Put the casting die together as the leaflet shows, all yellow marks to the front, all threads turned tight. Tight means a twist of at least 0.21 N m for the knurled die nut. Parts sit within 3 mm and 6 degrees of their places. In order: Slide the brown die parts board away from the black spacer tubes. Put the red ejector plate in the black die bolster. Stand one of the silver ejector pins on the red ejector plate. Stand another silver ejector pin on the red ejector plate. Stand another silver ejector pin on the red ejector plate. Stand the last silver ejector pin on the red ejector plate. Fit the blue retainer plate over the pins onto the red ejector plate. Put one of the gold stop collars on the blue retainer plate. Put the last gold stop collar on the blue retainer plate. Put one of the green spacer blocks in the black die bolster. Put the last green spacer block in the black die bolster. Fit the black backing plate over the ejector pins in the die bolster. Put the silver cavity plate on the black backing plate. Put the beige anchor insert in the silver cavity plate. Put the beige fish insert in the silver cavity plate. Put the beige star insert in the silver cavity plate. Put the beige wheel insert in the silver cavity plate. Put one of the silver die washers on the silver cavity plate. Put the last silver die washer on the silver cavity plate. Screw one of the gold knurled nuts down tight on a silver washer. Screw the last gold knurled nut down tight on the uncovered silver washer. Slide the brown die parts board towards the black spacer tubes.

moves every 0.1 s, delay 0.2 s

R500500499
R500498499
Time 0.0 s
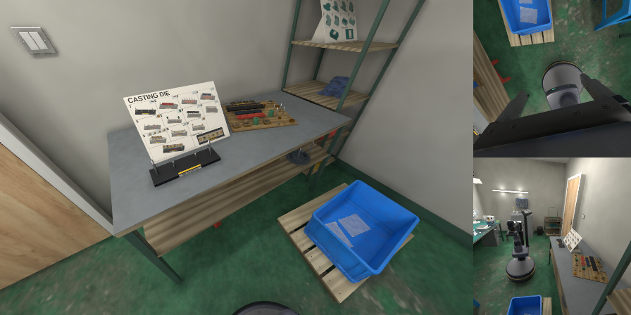C541 R621561280500600500561500421110e561531228 E553541

R500495499e500495500
R500491500e500490500
R500486500e500486500
R500482499e500482500
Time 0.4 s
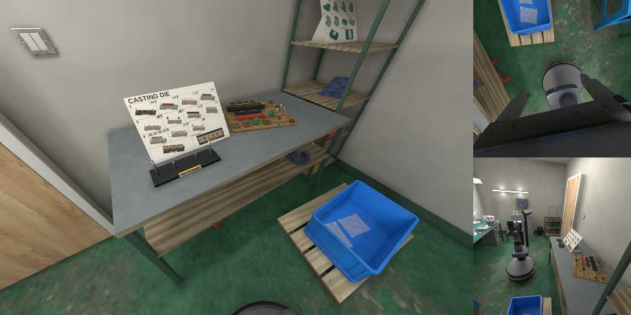C541 R621561280500600500561500421110e561531228 E553541

R500478499e500480500
R500475499e501480501
R500475499e501480501
R500478499e500480500
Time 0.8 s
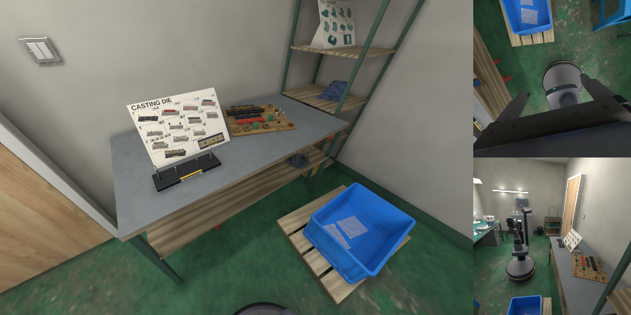C541 R621560280500600500561500421110e561531228 E553541

R500480500e500480500
R500480500e500480500
R500480499e500479500
R500480499e500480500
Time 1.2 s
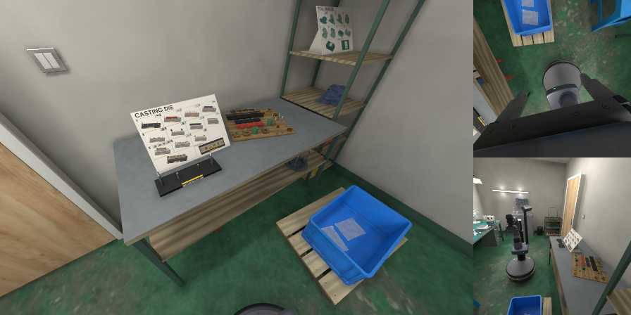C541 R621560280500600500561500421110e561531228 E553541

R500479499e500480500
R500480499e500480500
R500481499e499480499
R500479499e500479500
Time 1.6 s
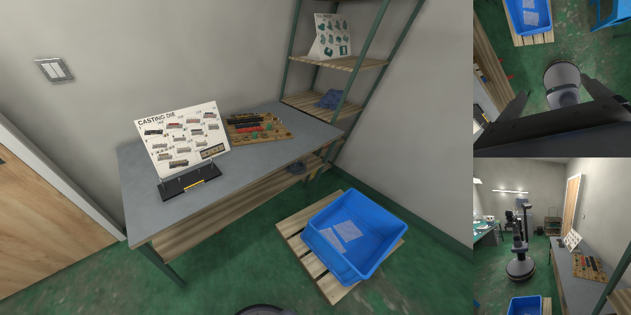C541 R621560280500600500561500421110e561531228 E553541

R500478500e500479500
R500479500e500479500
R500480499e500480500
R500479499e500480500
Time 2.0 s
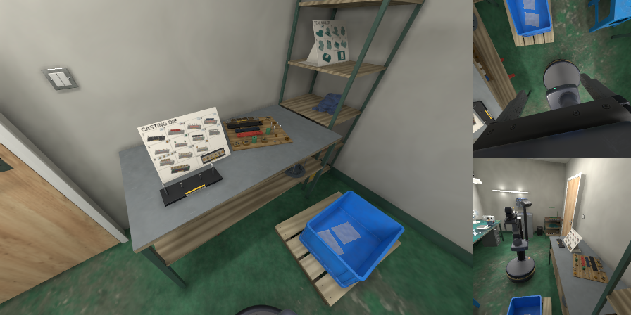C541 R621560280500600500561500421110e562531228 E553541

R500478499e500479500
R500480499e500479500
R500481499e499479499
R500479499e499479500
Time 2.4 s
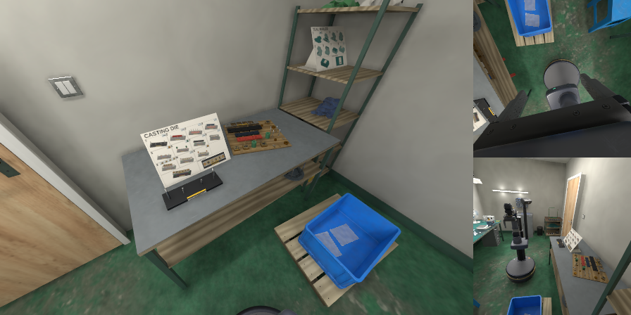C541 R621560280500600500561500421110e562531228 E553541

R500478499e500480500
R500479499e500480500
R500481499e500480500
R500480499e500479500
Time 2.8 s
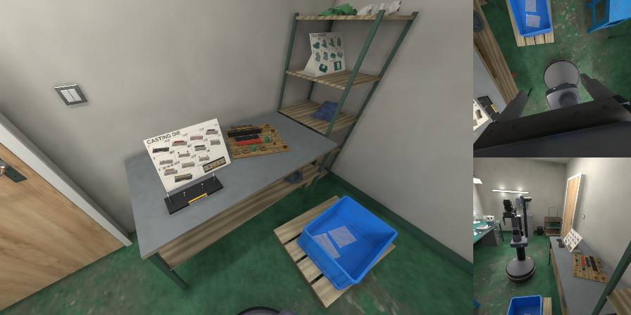C541 R621560280500600500561500421110e561531228 E553541

R500482499e499479499
R500487500e498481498
R500492500e499488499
R499495499e499495499
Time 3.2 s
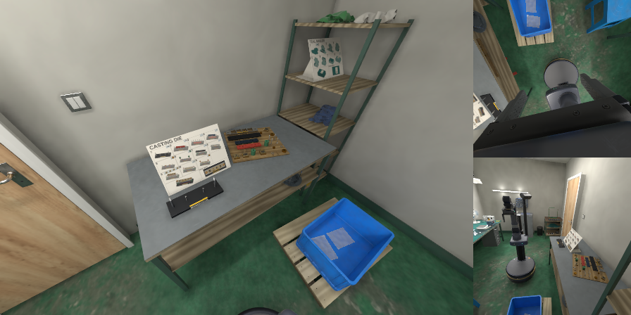C541 R621561280500600500561500421110e561531228 E553541

hold
hold
hold
B501501501
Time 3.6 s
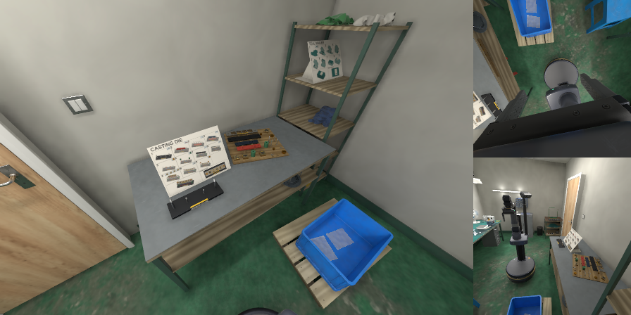C541 R620561280500600500561500421110e561531228 E553541

B505503505
B511506513
B518510521
R501500501 B525514528
B531517534
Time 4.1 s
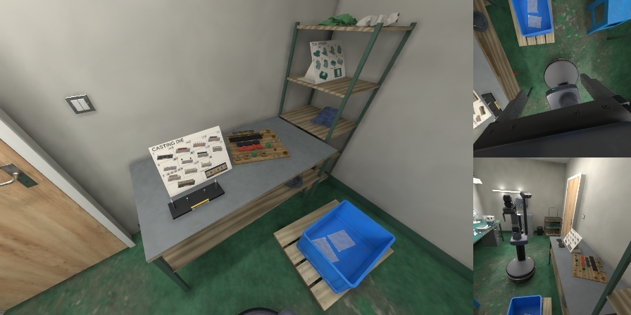C541 R620561280500600500561500421110e561531230 E553541

B536520540
B541524547
B545527553
B548529557
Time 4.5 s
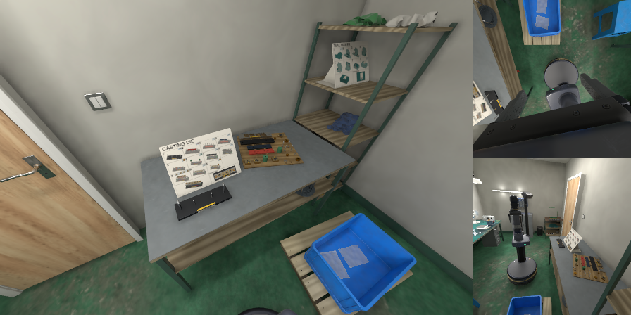C541 R621561280500600500561500421110e562531232 E553541

B552532561
B555534564
B558535566
B560536569
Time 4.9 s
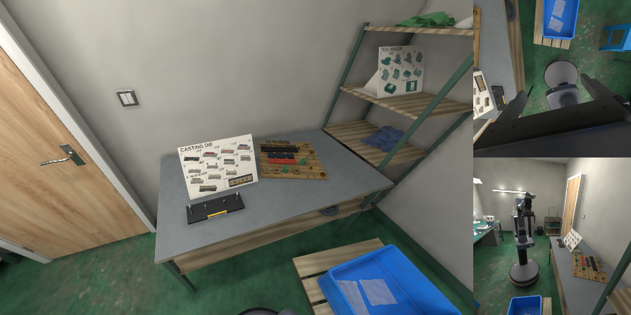C541 R620561280500600500561500421110e562531232 E553541

B560537570
B560537570
B560537571
B557535567
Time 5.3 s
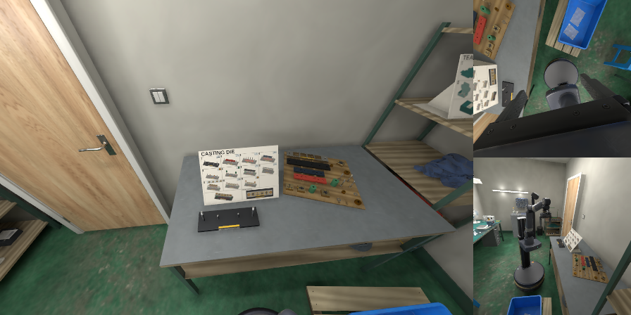C541 R620561280500600500561500421110e562531233 E553541

B557535567
B554533562
B551531559
B546527553
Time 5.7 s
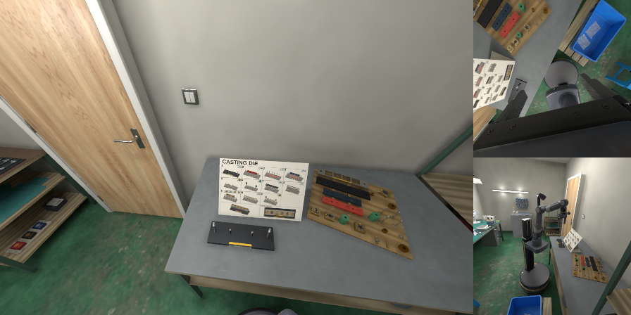C541 R620561280500600500561500421110e562531232 E553541

B543525550
B538522544
B532519536
B526515530
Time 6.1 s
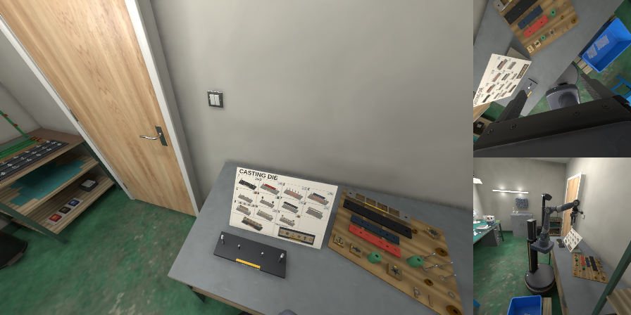C541 R620561280500600499561500421110e561531230 E553541

B520511523
B514508516
B507504509
hold
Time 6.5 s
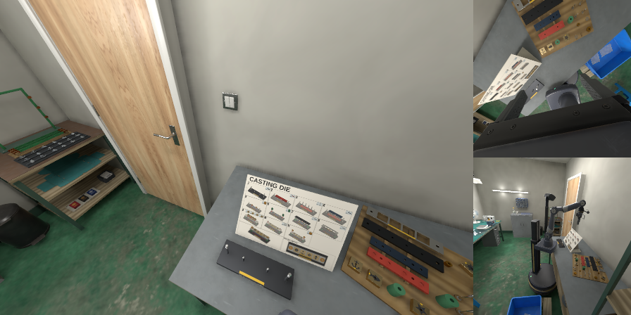C541 R620561280500600499561499421110e561531228 E553541

hold
hold
hold
E498500
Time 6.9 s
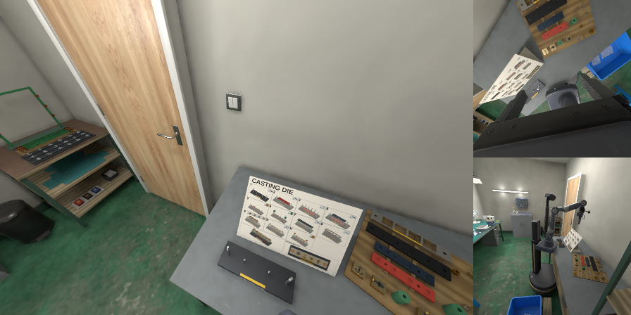C541 R621561280500600500561500421110e561531228 E553541

E482502
E453504
E419507
E392509
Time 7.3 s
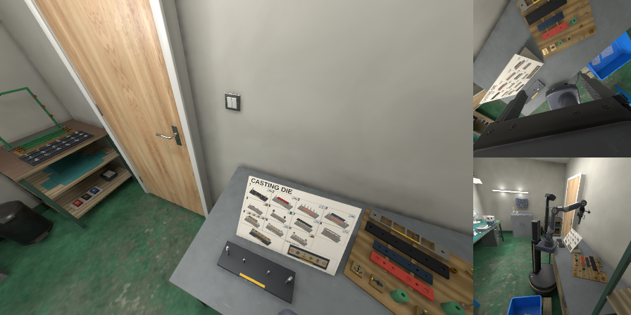C541 R618561285500600500564500423110e561531230 E550541

E380511
E385510
E407508
E441505
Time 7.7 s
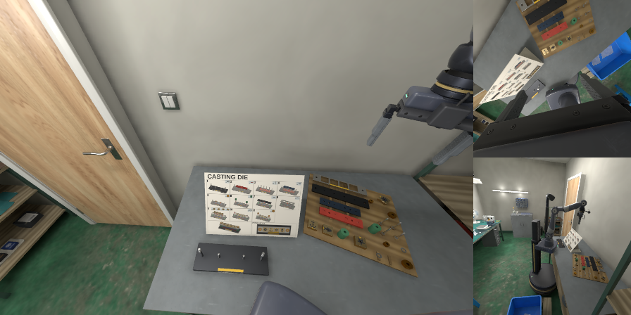C544 R582561331500600500591500459110e555530256 E524544

hold
hold
hold
hold
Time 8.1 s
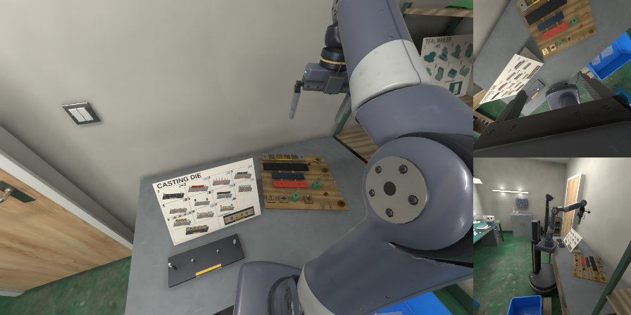C545 R553560348500600500599500484110e546529269 E509545

hold
hold
R505514507500500500460
R510531516500500500460
R513544523500499500460
